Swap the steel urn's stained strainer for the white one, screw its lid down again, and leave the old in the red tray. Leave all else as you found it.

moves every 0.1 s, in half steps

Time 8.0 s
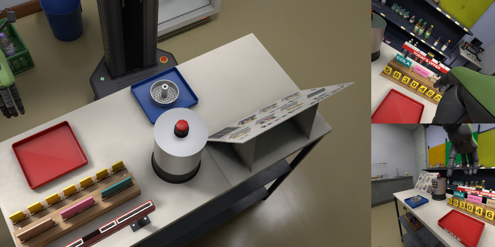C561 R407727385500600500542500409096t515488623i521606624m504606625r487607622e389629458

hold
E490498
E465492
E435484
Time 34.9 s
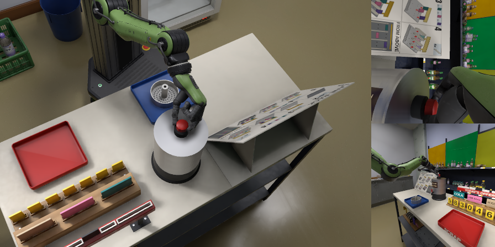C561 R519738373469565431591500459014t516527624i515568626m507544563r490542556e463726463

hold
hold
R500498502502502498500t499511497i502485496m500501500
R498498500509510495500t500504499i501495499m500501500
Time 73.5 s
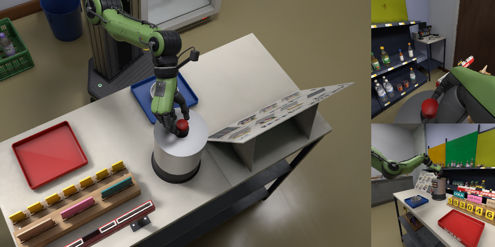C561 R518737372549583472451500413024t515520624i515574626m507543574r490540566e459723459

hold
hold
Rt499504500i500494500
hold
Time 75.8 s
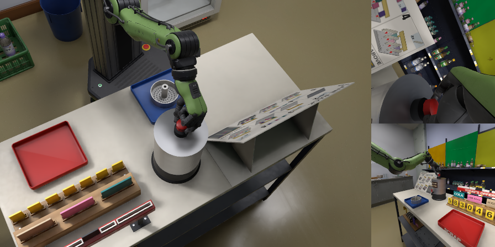C561 R519737372465586462573499431014t516527624i516568625m507545564r490542556e471718457

R498506514449436538500
R499504510461458524500
R499502506481480510500
R500500504494494503500
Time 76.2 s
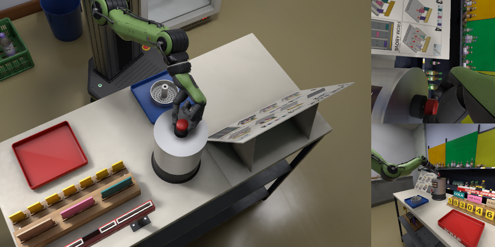C561 R519737373469565430591500459015t516527624i516568625m507545563r490543556e462726463

hold
hold
R500498502504504498500t500508498i501491498
R500498500511510495500t500499500i500499500
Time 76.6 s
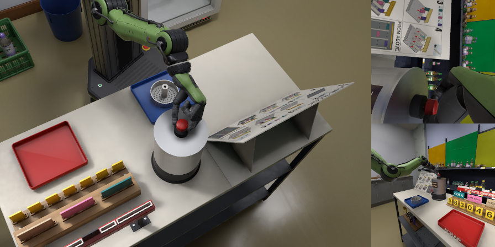C561 R519737373469565431591500459015t516527624i516569625m507545563r490543556e462726463

R500496496528530483500t500498500i500501500
R499494492544554469500t500497500i500502500
R497492490552572456500t500496500i500503500
R495494487548584449500
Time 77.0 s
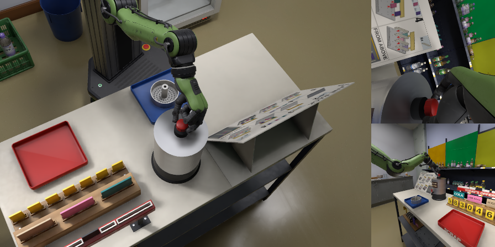C561 R519737373466587464571499430020t516524624i515572626m507545563r490543556e471718457

R493494489539592442500i500502500
R491494493527596441500t500498500m500500501r500500501
R488496497515596437500i500500499m500499505r500499505
R490498501503594436500i500499500m500498507
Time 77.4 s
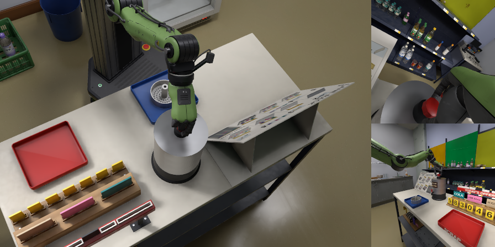C561 R518737372497600499510500400023t515521624i515574625m507545565r490542557e474711453

R490502503492586435500t500499500m500498508r500499505
R489504505484574434500m500500505r500499505
R491504507479554439500m500500503r500499505
R493502507480534449500
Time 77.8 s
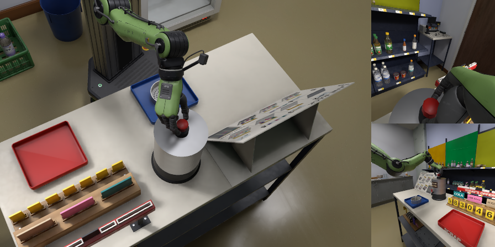C561 R518737372539590481457499410023t515521624i515573626m507544573r490541564e464720457

R496502504487516470500m500500501
R500500500495506489500
hold
R502500500500500500500
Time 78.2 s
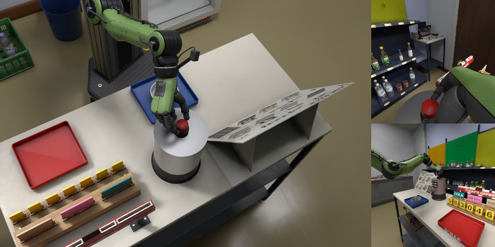C561 R518737372549583472450500413023t515521624i515573626m507544574r490540566e459723459

Rt500503500i500495500
Rt500504500
Ri500494500
Rt500503500i500499499
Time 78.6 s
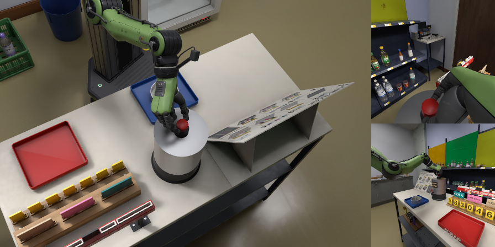C561 R518737373549583472450500413018t516524624i515569626m507544574r490540566e459723459

Rt500503500
Rt500503500
Ri500495500
Rt500508498i501488498m500500498r500500498
Rt501514496i502482495m500500497r500500497
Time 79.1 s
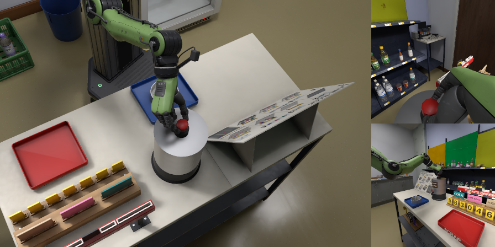C561 R518737372548583472450500413015t515526624i515568625m507544572r490540565e459723459

Rt501515496m500500497r500500497
R502500500502498504500t501516496i502482495m500500497r500500497
R504498498511486523500m500500497r500500497
R508496497521470547500m500500497r500500497
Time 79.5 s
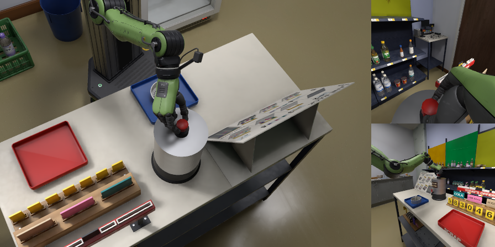C561 R518737372540589480456499410014t516527624i515568625m507544568r490540561e461721458

R511496495523446563500m500500497r500500497
R513496495518424571500
R512498499508410571500m500500497r500501498
R510500503496404566500
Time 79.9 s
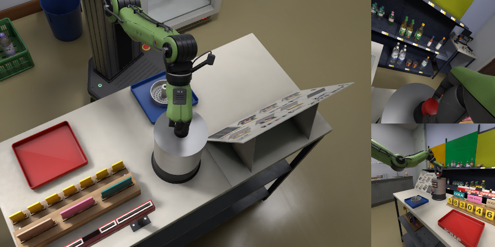C561 R518737372496600499512499401014t516527624i515568625m507544565r490541558e473712453

R509502507485404563500
R507502511473404561500t499515496i503482495m500501498r500501499
R504504515459406558500
R502506516449412554500
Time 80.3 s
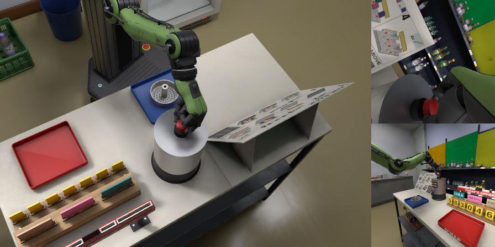C561 R519737372466586462573499431014t516527624i515568625m507545563r490542557e472717456

R498506514448428544500r499501499
R497506512454446531500
R497504508470470517500
hold
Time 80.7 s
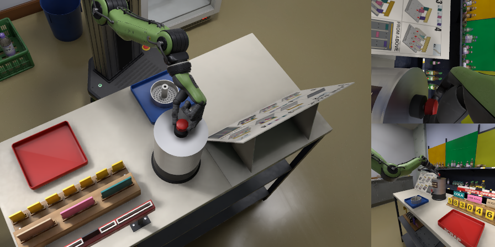C561 R519737373469565430591500459014t516528624i515568625m507545563r489543556e462726463

R500500504498498502500
hold
hold
R498498502502504496500t499511497i502486496
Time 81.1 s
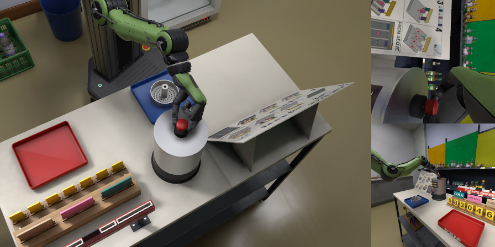C561 R519737373469565430591500459014t515527624i515568625m507545563r489543556e462726463

R498498500511510493500t500504499i501495499
R498494496528530483500t500499500i500501500
R499492492546554469500t500498500i500502500
R499492488552572456500t500496500i500502500
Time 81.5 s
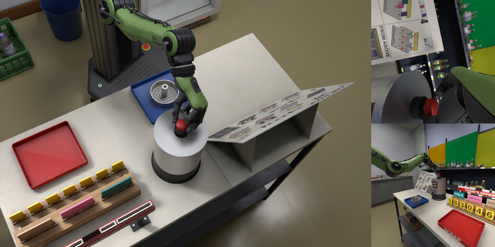C561 R519737373465584458576499435017t515526624i515572626m507545563r489543556e469721459

R495494487548584449500t500495500i500503500
R491494491539592444500t500495500m500499505r500498504
R491494493527596441500m500499506r500499505
R490496497513596437500m499500507r501499505
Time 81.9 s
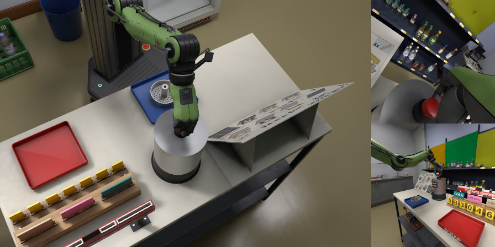C561 R518737372491600498518500402023t515521624i515574626m507544568r489542560e475711453

R490500501501594436500i500499500m499500506r501499505
R490502503492586435500m500500505r500499505
R487502505486574434500m500500502r500499504
R491504507479554441500m500500502
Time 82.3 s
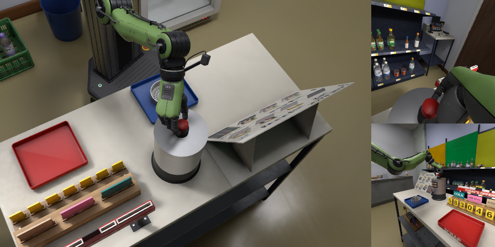C561 R518737372535592484460500408023t515520624i515574626m506544573r490540566e467717456

R493504507478534449500
R498502504485516470500
R500500502495506489500
hold
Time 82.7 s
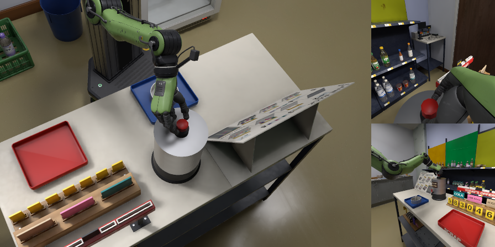C561 R518737373549583472450500413023t515520624i515574626m506543574r490540566e459723459

hold
hold
R500500500500500500500
Rt500504501i500494500
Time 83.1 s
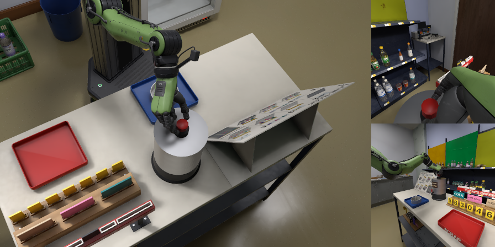C561 R518737373548583472450500413023t515520624i515573626m506543574r490540566e459723459

hold
Rt500505500i500493500
Rt500502499i500497499
Rt500505498i501493498m500500499r500500499
Rt501511497i502487496m500500497r500500497
R502498502t502517496i503482495
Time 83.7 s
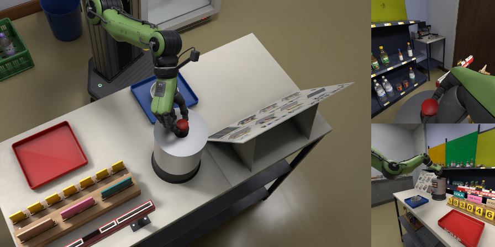C561 R518737372548583472450500413015t515526624i515568625m506543573r490540565e459723459

Rt501516496m500500497r500500497
R504496500505492513500m500500497r500500497
R506496497516480536500m500500497
R511494495522458557500m500500497r500500497
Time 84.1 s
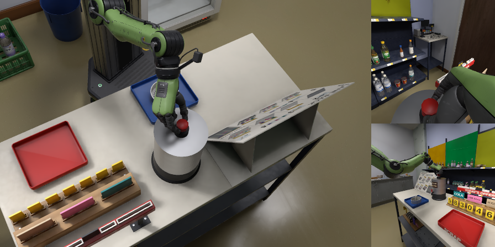C561 R518737372540589480456499410014t516526624i515567625m506543569r490540561e463720457

R513494495520434569500
R512496497514416572500m500500497r500501497
R512498501504408569500
R509500505490404565500m500500497r500501498
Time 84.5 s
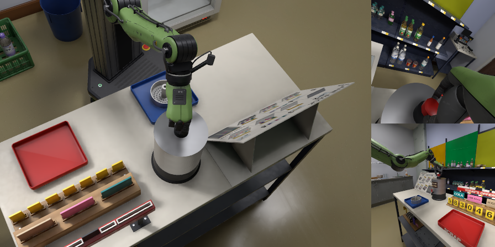C561 R518737372496600499511499401014t515527624i515568625m506544565r490541557e474711453

R509500511479402562500
R507502513467404561500
R504506515455408557500m500501499r500502499
R500506516448420548500
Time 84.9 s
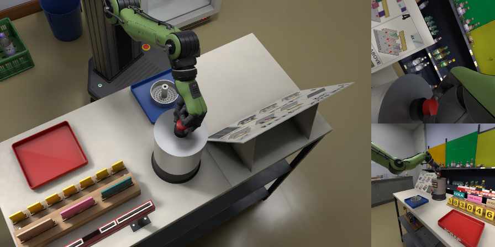C561 R519737372465586462573499432014t516527624i515568625m507544563r490542556e471718457

R498506514449436536500
R499504512461458524500
R499502508480480512500
hold
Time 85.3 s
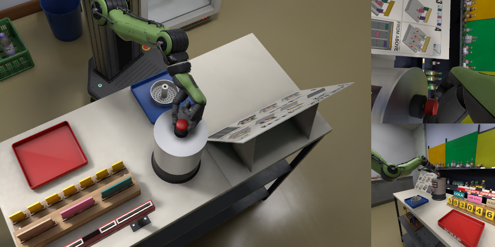C561 R519737373469564430591500459014t516527624i515568625m506545563r490543556e462726463

R500498504
hold
R500498504502502498500t500507499i501491498
R500498502504506496500t500499500i500499500
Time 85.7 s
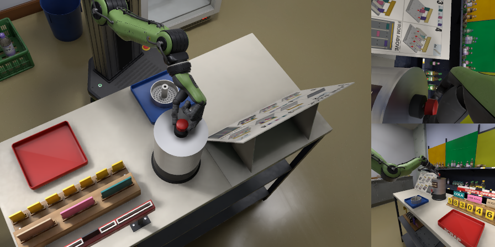C561 R519737373469565430591500459015t516527624i515568626m506545563r490543556e462726463

R498496500518520488500t500499500i500501500
R499494494537542476500t500497500i500502500
R499494490551564464500t500496500i500503500
R499494488552580452500
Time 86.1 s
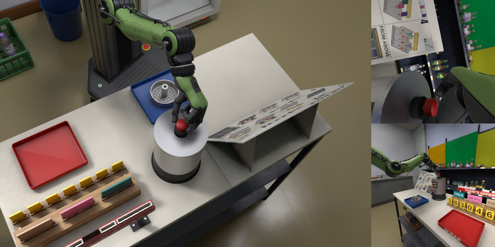C561 R519737373465583457576499435020t516524624i515572626m506545563r490543556e470720458

R495494489545588445500
R491494491533594441500t500499500m500500502r500499502
R489496495521596438500t500498500m500499506r500499505
R488498499509596437500r500499505
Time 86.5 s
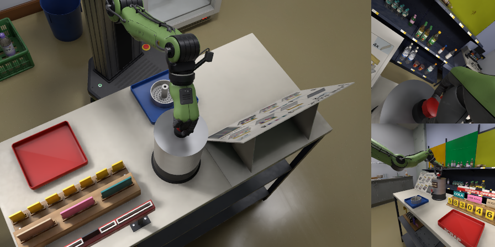C561 R518737372492600498518499402022t515522624i515573626m506544565r490542558e474711453

R490500501497590435500m500500506r500499505
R489502505488580434500m500500506r500499505
R489504507481564437500r500499504
R491504507478544443500r500499503
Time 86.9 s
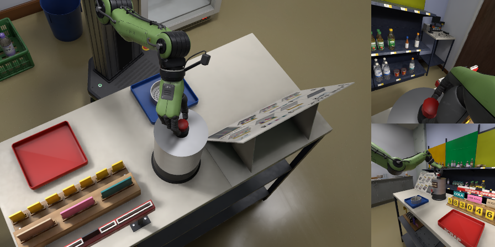C561 R518737372535592484460499408023t515521624i515574626m507543573r490541564e465719456

R495502505483526460500
R500500502490510481500
R502500500
R502502500500500500500
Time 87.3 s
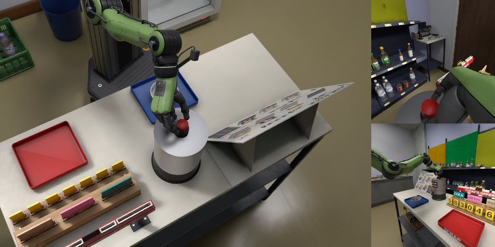C561 R518737373549583472450500413023t515521624i515574626m507543574r490540566e459723459

hold
Rt500504500i500493499
hold
Ri500494500
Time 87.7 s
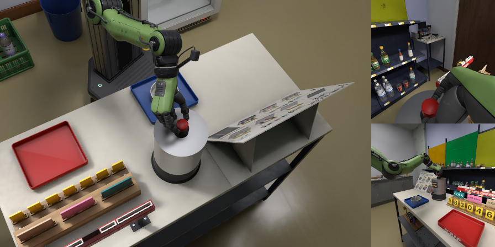C561 R518737373548583472450500413018t516523624i515570625m507543574r490540566e459723459

Rt499503500i500501500
Ri500501500
Rt500503501
Rt500502500i500494499
Rt501508498i502488497m500500498r500500498
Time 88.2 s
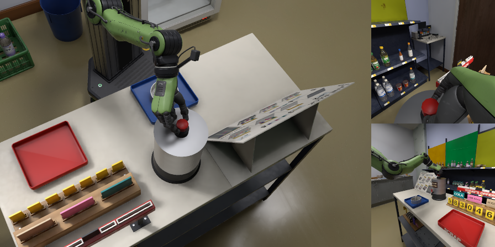C561 R518737373548583472450500413016t515526625i515570626m507544574r490540566e459723459

Rt501514496i502482496m500500497r500500497
Rt501515495i502482495m500500497r500500497
R504498498505492513500t501516495m500500497r500500497
R506496497516478536500i503483495m500500497r500500497
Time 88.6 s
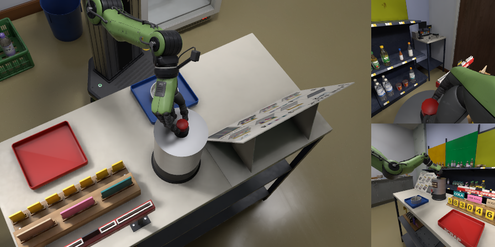C561 R518737372546585474452499412014t515527624i515568625m507544570r490540562e460722459

R509494495524460555500t501516496m500500497r500500497
R511496493523438565500m500500497r500500497
R512496497514422566500
R512498501503414563500m500500497r500501497
